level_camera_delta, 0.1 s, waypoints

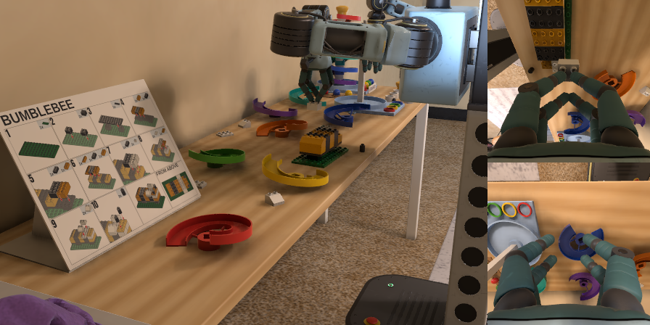R 443 303 2062, -2 100 0, -44 -1 -90, 40, tips 18 -28 131, 19 28 131, -19 27 131, -19 -27 131. L 209 327 1693, 7 99 12, -87 0 49, 5, tips 18 9 131, 19 -11 132, -19 -5 130, -19 6 130. Base. Camera 492, 0 30 95, 100 0 0

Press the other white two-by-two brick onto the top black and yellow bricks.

R500500500500500500501t500499501i500501500m500500500r500500500 L556512496500499499495t500485493i500523488m500519489r500481489 B500500500
